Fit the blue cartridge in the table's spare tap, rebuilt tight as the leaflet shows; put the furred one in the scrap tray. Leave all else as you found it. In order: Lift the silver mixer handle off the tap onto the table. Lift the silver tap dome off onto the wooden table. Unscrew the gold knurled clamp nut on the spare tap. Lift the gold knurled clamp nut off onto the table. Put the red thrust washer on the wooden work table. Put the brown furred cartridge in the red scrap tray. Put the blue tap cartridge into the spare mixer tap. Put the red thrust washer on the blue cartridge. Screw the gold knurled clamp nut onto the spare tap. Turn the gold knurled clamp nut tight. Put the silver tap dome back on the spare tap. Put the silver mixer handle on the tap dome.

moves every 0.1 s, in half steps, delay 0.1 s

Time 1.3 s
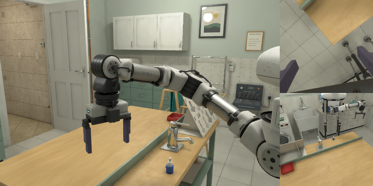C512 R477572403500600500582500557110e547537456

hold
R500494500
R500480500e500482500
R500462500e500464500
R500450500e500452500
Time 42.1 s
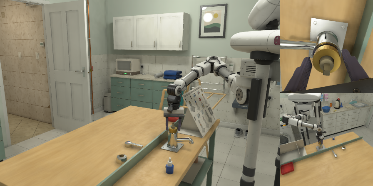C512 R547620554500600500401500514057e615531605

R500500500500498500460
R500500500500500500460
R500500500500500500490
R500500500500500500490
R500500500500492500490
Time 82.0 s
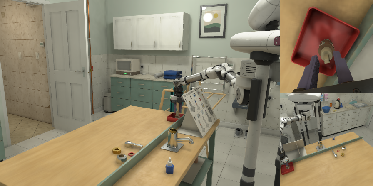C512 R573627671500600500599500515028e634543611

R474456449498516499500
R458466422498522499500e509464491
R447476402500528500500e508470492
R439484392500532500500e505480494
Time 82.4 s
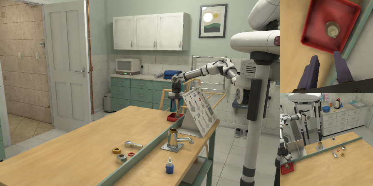C512 R566620660500600500600500504028e635536609

R440488390500532500500e501494498
R440492390498532499500e491502500
R440494390498532499500e479494497
R440498390500532500500e474500499
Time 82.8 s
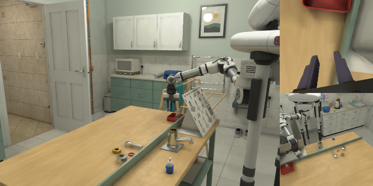C512 R554617637500600500598500481028e636533608

R440498390499532502500e468500499
R440500390499532502500e459504499
R440500390498534499500e452510499
R444500390498534499500e447508496
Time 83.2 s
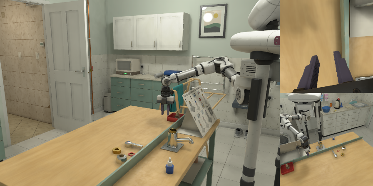C512 R541617615500600500591500459028e629533608

R450500390500532500500
R460498388500532500500e449500491
R470500386500532500500e457510494
R482500387500532500500e462504492
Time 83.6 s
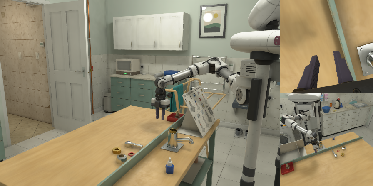C512 R531617592500600500579500439028e618533606

R491500387500532500500e462494487
R498498385500532500500e464508493
R504500383498532499500e462510492
R506500384497532501500e456500485
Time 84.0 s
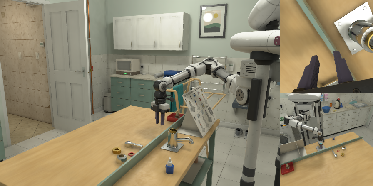C512 R530617568500600501564500423028e609534605

R506500384500532500500
R506500384500534500500
R506500384500534500500e439516475
R506500384498532499500e435524473
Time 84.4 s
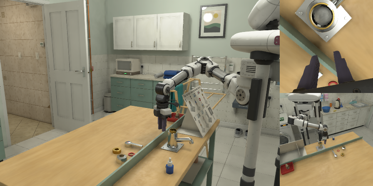C512 R530617545500600501544501410028e599532600

R506500384498532499500e429512462
R505500386500532500500e428494450
R507500385500532500500
R507500385500532500500
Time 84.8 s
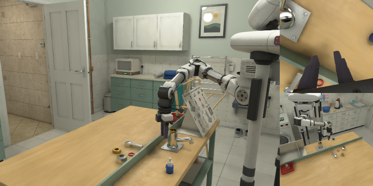C512 R531617521500600500523500403028e585535593

R505500386500532500500
R505500386500532500500
R504500392500530500500
R503500416500524500500
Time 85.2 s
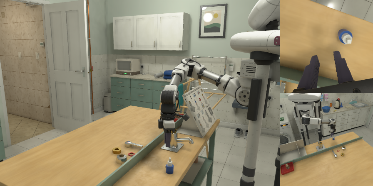C512 R532617498500600501501501400028e570533578

R503500444498516499500
R501500472498508499500
hold
hold
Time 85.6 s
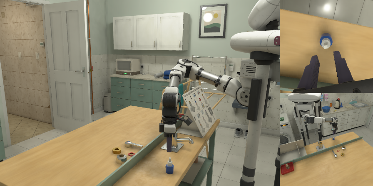C512 R532617487500600500490500400028e562533568

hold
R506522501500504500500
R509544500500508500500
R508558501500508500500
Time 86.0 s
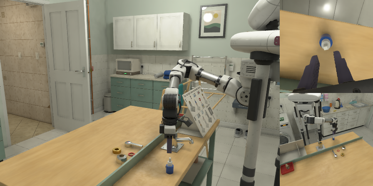C512 R533620487500600500489500401028e562534568

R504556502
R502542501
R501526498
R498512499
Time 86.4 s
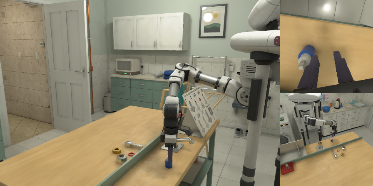C512 R534630487500600500486500401028e560539568

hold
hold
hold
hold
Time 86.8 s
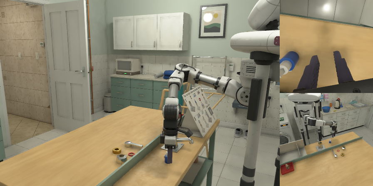C512 R534631487500600500486500401028e560540567

R500476500
R501454507
R501456531
R502478555
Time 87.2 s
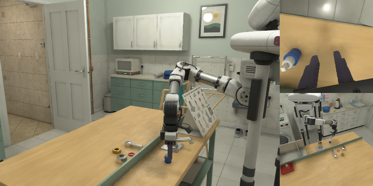C512 R534625488500600500486500401028e561537568

R502492573
R502498580
R502504575500502500500
R501512566
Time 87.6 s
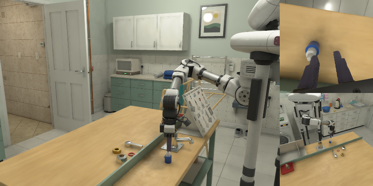C512 R534623503500600500486500401028e570534579

R502526540
R502538516
R501534503
R500522500
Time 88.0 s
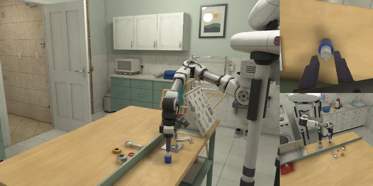C512 R535629510500600500485500401028e574536584

hold
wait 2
R500500500500500500472
hold
hold
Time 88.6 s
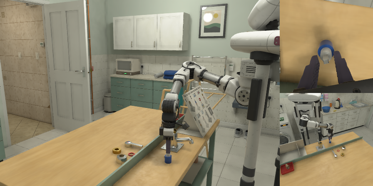C512 R535631510500600500485500401028e573538584

hold
hold
hold
hold
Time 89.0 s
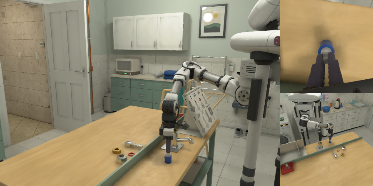C512 R535631510500600500485500401008e573538584

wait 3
R498484499
R498466499
R500440500
R500426500e521476512
R500432500e517500516
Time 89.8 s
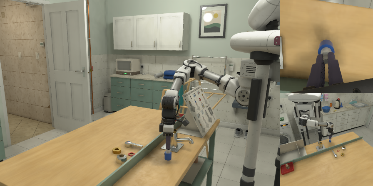C512 R535624510500600500485500401008e575534585

R500454500e510508513
R499478502
hold
hold
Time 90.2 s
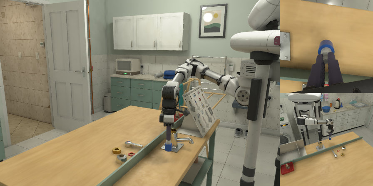C512 R535614511500600500485500401008e578534587

R501500498
hold
hold
B498503502
B493510506
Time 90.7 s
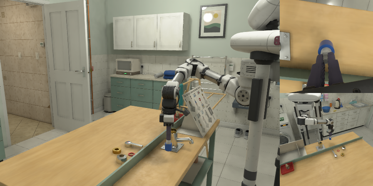C512 R535614510500600500485500401008e578534587

B485520511
B479528515
B478530517
B481526515
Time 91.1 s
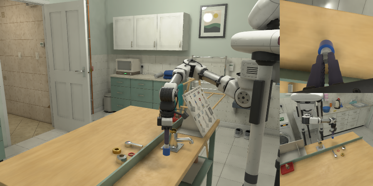C512 R530614496500600500488500401008e572534576

B488516510
hold
hold
hold
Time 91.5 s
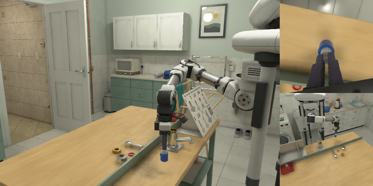C512 R527614485500600500491500400008e565534564

hold
hold
hold
hold
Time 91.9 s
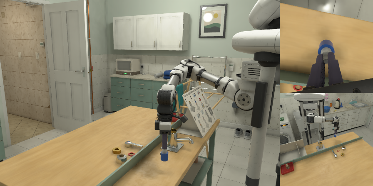C512 R527614486500600500491500400008e566534565

R502494510500488500500
R507486523500472500500
R513474545500448500500
R516464562500430500500
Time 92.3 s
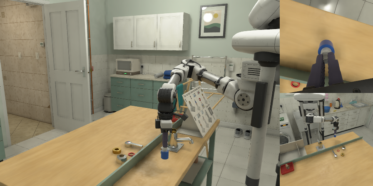C512 R528612489500600500504500400008e568533566

R519458570500418500500
R520460573500414500500
R520464573500412500500
R519468574500412500500
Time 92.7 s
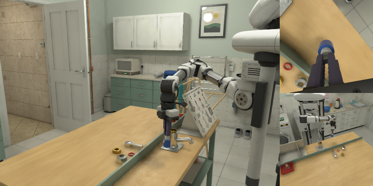C512 R532604503500600500558500419008e580534576

R519472574500412500500
R521478575500412500500
R521486575500412500500
R520492577500412500500e565542531
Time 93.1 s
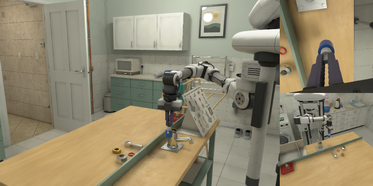C512 R537598519500600500595500468008e595538585

R520496577500412500500
R520498577500412500500
R520500577502412501500
R520500577502412501500
